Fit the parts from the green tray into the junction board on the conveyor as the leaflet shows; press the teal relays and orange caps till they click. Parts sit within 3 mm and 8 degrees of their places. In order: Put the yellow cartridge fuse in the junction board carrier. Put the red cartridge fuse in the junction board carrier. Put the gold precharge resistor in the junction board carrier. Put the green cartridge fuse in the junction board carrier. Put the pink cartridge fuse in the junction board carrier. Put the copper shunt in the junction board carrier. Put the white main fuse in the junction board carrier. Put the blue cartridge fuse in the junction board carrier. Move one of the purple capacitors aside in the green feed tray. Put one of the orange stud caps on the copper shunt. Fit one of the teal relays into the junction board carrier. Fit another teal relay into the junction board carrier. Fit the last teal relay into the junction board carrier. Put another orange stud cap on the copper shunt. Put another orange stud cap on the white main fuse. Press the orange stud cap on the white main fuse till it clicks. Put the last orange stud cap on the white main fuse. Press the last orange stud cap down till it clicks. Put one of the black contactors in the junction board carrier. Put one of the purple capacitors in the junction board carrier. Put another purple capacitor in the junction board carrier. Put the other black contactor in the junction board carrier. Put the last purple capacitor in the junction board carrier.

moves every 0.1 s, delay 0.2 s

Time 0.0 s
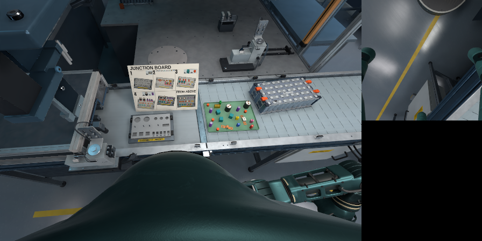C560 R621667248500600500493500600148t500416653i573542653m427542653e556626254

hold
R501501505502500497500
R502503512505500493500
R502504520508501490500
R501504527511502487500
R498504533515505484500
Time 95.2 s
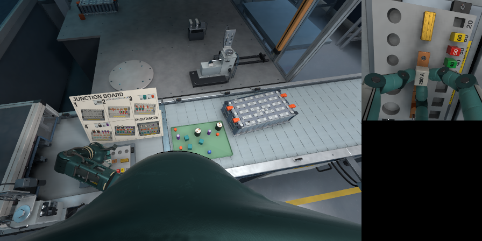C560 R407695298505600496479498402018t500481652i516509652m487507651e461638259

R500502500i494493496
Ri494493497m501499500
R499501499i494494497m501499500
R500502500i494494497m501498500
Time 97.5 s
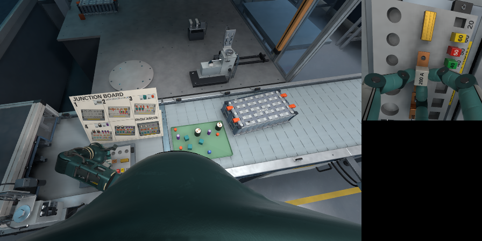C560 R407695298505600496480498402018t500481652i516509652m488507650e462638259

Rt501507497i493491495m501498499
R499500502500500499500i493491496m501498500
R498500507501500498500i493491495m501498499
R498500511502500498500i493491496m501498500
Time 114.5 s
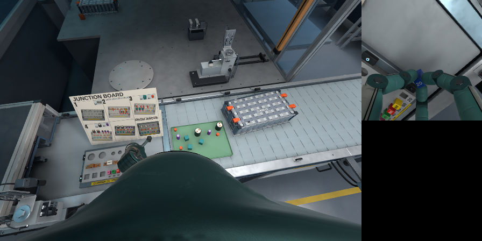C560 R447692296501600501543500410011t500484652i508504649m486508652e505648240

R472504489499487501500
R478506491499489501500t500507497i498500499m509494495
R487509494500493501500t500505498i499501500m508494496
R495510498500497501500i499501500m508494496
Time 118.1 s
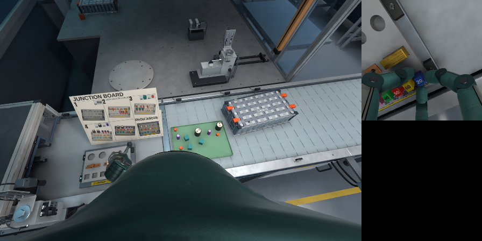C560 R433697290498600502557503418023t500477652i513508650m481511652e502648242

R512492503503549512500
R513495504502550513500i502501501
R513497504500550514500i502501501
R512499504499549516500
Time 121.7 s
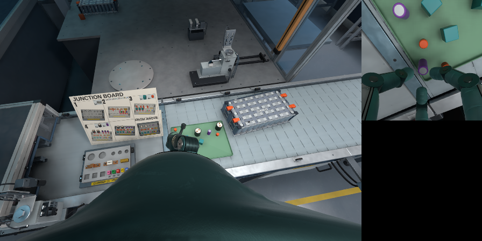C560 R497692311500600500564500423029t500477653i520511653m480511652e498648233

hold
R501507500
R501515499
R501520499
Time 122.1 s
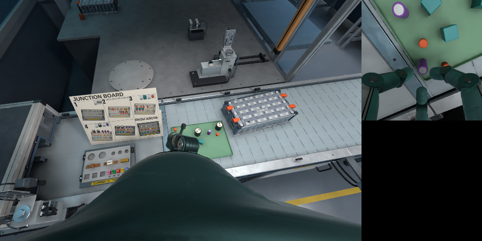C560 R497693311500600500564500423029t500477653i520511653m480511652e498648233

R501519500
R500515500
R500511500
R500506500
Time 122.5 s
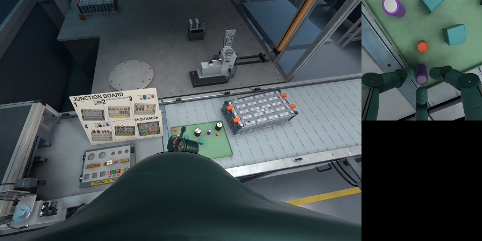C560 R497701311500600500564500423029t500477653i520511653m480511652e498647232

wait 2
Rt500503500i497499500m502499500
Rt500505500i496497500m504498500
Rt500505500i495497500
Rt500505500i495497500m504498500
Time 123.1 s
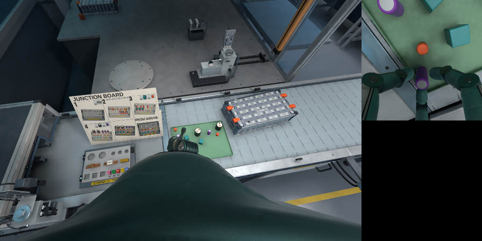C560 R497703311500600500564500423027t500479653i519511653m481511652e498647232

Rt500505500i495497500m504498500
Rt500503500i499500500m504498500
Ri498499499m501499500
Rt500505497i493496496m505497497
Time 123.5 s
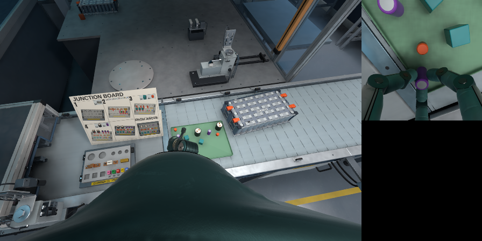C560 R497703311500600500564500423017t500484653i515508653m485509653e498647232

R501499500i492495496m506497497
R505494501
R510488502
R520489504
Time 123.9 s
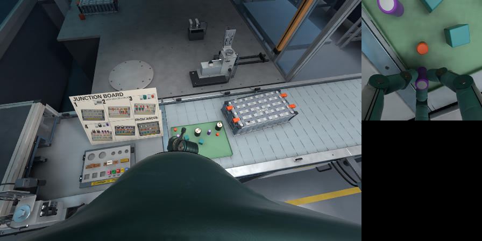C560 R497702310500600500564500423016t500484652i514508653m486508652e498647232

R531494506
R541498508
R546499509
R549499510
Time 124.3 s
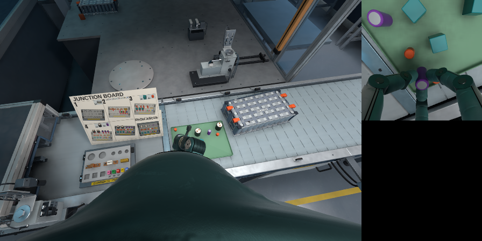C560 R508699313500600500564500423016t500484652i514508653m486508652e498648238

R549500510t500506497i492495496m507496496
R545500509500500499500t500505498i493496497m506497497
R539500507i492495496m507496496
R533501506i493496496m506497497
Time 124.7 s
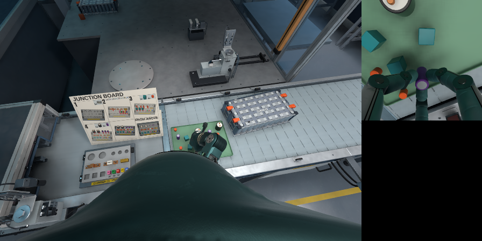C560 R529699316499600500564501423015t500485652i514508653m486508652e504648250

R527502505i493496497
R517505503
R509507502
R503505501
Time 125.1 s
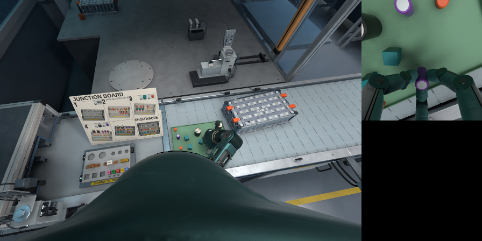C560 R542699319500600500564500423016t500484652i514508653m486508652e511647256

R501502500
hold
hold
R500502500
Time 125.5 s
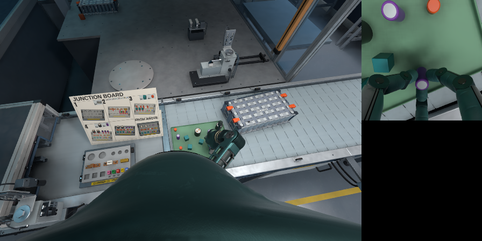C560 R544701319500600500564500423016t500484652i514508653m486508652e511646256

R500504500
R500505500
R499503500
R499502500
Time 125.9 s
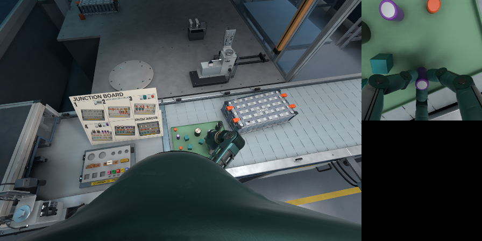C560 R544703319500600500564500423016t500484652i514508653m486508652e511646256

hold
R500500500
hold
Rt500503498i495497497m504498498
Rt500501499i498499499m501499499
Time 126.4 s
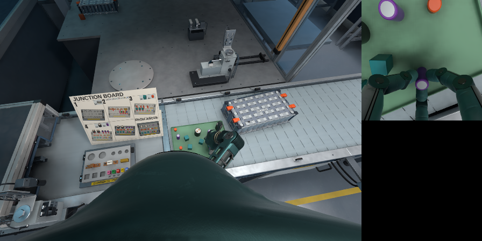C560 R544703319500600500564500423016t500484652i514508653m486508652e511647256

Rt500499500i501500500m499500500
R500500500500499500500t500499500i501501500
Rt500498500i502501500m498501500
Rt500497500i502501500m498501500
R500499500t500496500i504502500m496502500
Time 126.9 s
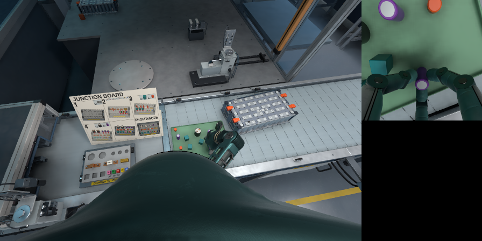C560 R544703319500600500565500424019t500482652i516509653m484509652e511647256

R500495500500501500500t500496500
R500491500m498501500
R500488500
R500486500
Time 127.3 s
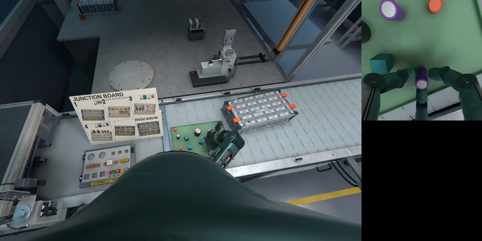C560 R544702319500600500564500423027t500478652i519511653m481511652e511646256

R500485500
R500486500
R500491500
hold
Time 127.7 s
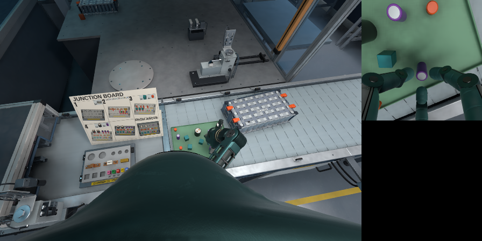C560 R544695319500600500564500423028t500478652i519511653m481511652e511646256

hold
hold
R492501497499497500500t500499500i501501499m499501500
R484502492497493501500
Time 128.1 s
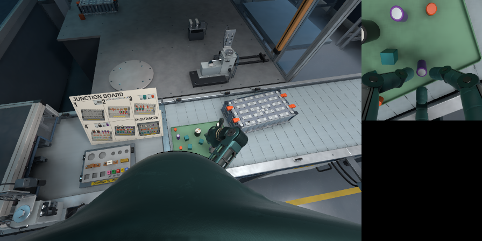C560 R543694319500600500564500423028t500478652i519511653m481511652e512646257

R476502488496490501500
R470502486495487501500
R464503484494485501500
R461504482493484501500
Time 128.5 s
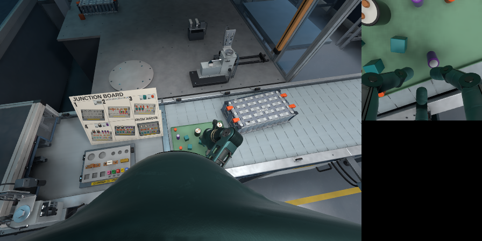C560 R534695315500600495574497433030t500477652i520512652m480512652e508647254

R462504482493484501500
R465504483494485501500
R470503486495487501500
R476502489495489501500
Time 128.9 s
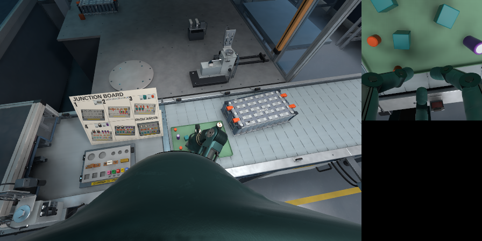C560 R518697307502599485588492453030t500477652i520512652m480512652e503648249

R481502491496492500500
R486502493497495500500
R493501497
R498500499500499501500
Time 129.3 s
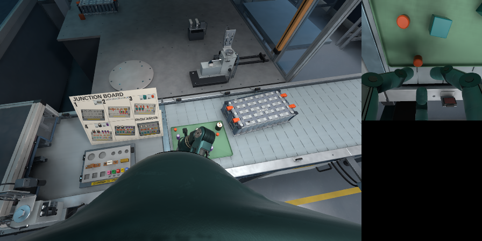C560 R509697302504598479593489466030t500477652i520512652m480512652e501648247

hold
R500500500
hold
R501503500
R501506500
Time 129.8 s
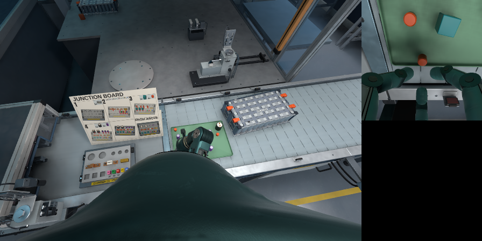C560 R508697302504598480594490466030t500477652i520512652m480512652e501648246

R501511500
R500514500
R500515500
R500514500
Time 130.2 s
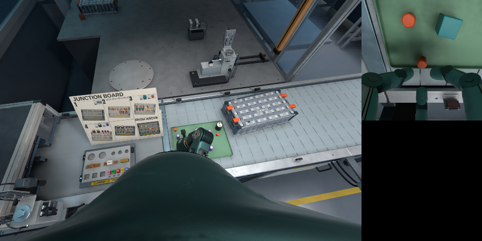C560 R509702302503598480593490466030t500477652i520512652m480512652e501648246

R500511500500500500500
R500507499
R500503500
R500501500
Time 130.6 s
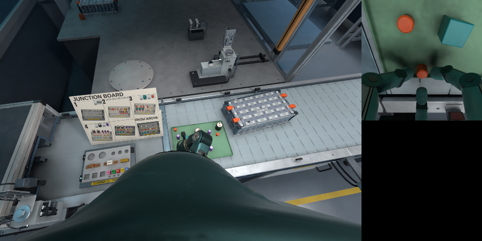C560 R509706302503598479593490466030t500477652i520512652m480512652e501648246

hold
hold
Rt500504500i497498500m504498500
hold
Rt500505500m504498500
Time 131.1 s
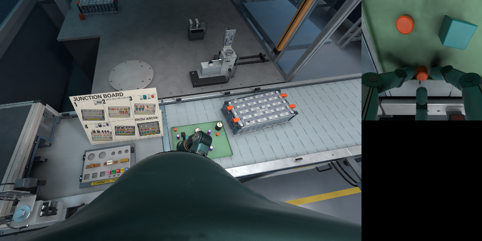C560 R509707302503598479594490466029t500477652i520512652m480511652e501648246

Rt500504500i497498500m504498500
Rt500504500i497498500m504498500
Ri497498500
Rt500503498i497498498m503498498
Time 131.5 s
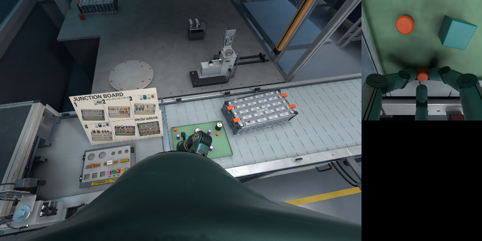C560 R509707302503598479593490466019t500483652i517510652m485509652e501648246

Rt500508495i490494494m509495494
Rt500513493i483490490m515491490
Rt500513493i483490490m514492491
R500499500m508495495
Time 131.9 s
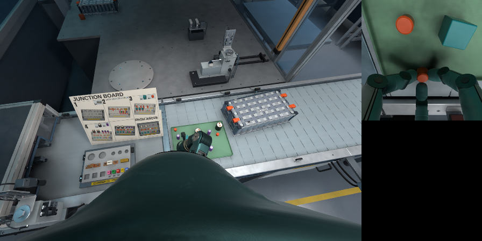C560 R509707302503598479593490466010t500485651i515509651m493504648e501648246

R500496500t500510495i486492492m503498498
R500492500t500508497i488493494m501500500
R500489500
R499490502499506499500i489493494
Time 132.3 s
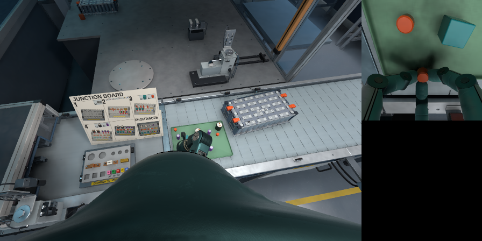C560 R509705302503598480594490466010t500485651i515509651m494503647e501648246

R498494505499518497500i489493494m503499499
R497498507499526497500
R497500507499529498500t500509496i488492494m504498498
R497499507500529499500t500510495i486491492m506497496
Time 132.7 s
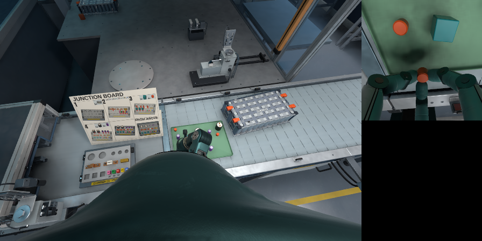C560 R508702304502597477583486446010t500485651i515509651m494504648e500648245

R497499507501529499500t500512494i484490491m507496495
R497500506502529501500i483489490m508496495
R498499506503529502500i483489490m507496496
R498499505503522502500i484489490
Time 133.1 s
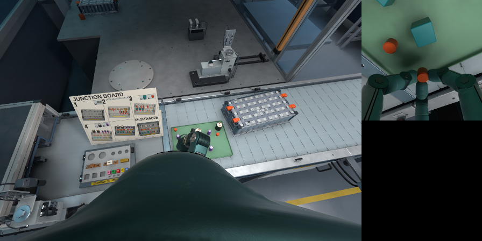C560 R506702307492598479552486416009t500485651i515509651m495503647e499648242

R499500503502510501500i484489490m506497496
Rt500510495i487490492m504498498
Rt500508496i489492494m501500500
Ri489491494
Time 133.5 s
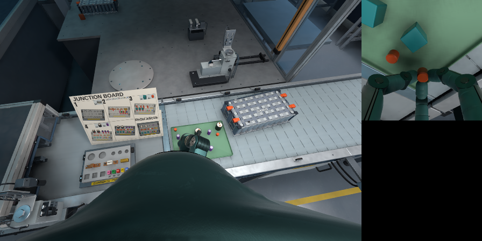C560 R506702309486598484534490407009t500485651i515509651m495503647e498648239

R500502499i490491494m502499499
R500506499i490491494m503499498
R500509500i490491494m503499498
R500509500t501508496i490491494m503499498
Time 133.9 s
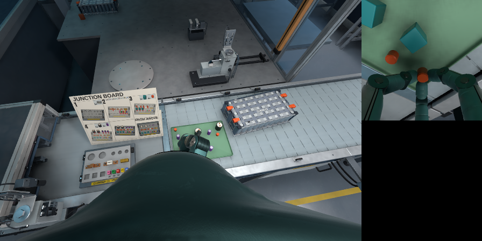C560 R506703308486598484534490407010t500485651i515509651m494504648e498648239

R500507500t501508496i490491494
R500505500t501508496i490491494
R499503500t501508496i490491494
Rt501508496i490491494m503499499
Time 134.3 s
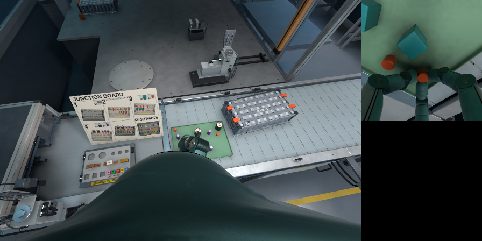C560 R506706308487598484535490407010t500485651i515509651m494504648e498648239

R500501500t501508496i490491494m503499499
Ri490491494m503499499
Rt501508496i490490494m503499498
Rt500504498i495495497m502500499
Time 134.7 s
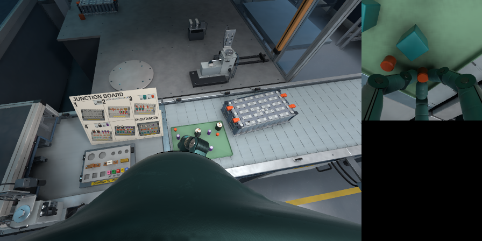C560 R506707308487598484535490407010t500485651i515509651m494504648e498648239

Rt500501500i499500500m500500499
Rt500499500i501500500m499501500
Rt500498500i501501500m498501500
Rt500498499i501501499m498501500
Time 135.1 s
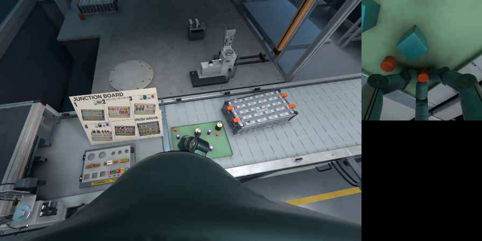C560 R506707308487598484535490407013t500483652i517510652m493504648e498648239

Rt500498500i502501500m497502501
Rt500494500i505503500m491505502
Rm490506504
Rt500496501i502501501m491505503
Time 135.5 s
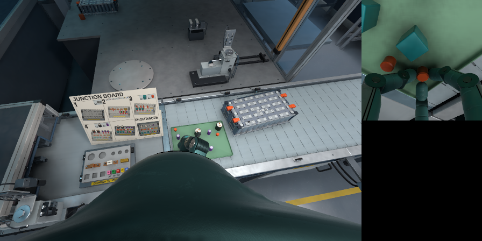C560 R506707308487598484535490407023t500479652i520512652m487507649e498648239

Rt500498501m494503503
hold
Rm498501501
R500498500
R500494500
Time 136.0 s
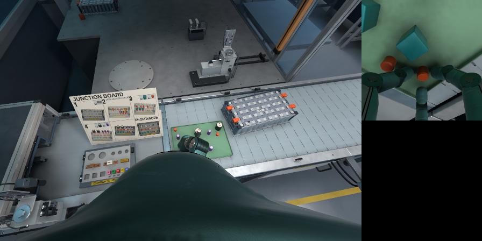C560 R506707309487598484535490407031t500476652i521512653m480511653e498648239

R500489500
R500484500
R500481500
R500478500
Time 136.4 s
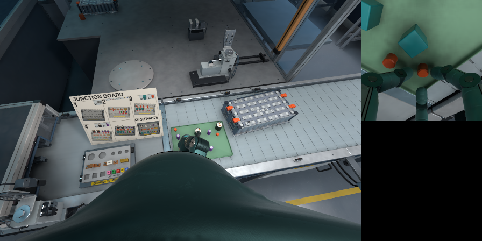C560 R506703308487598484534490407031t500476653i521512653m480512653e498648239

R500483500
R500492500
hold
hold
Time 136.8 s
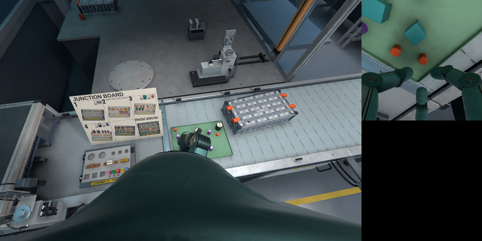C560 R506696308487598485535490407031t500476653i521512653m480512653e498648239

hold
R501494501504494497500t500501499i498499499m502499499
R503488503509488494500t500505498i493496497m507496497
R503487502511484493500t500502500i498499500m502499500
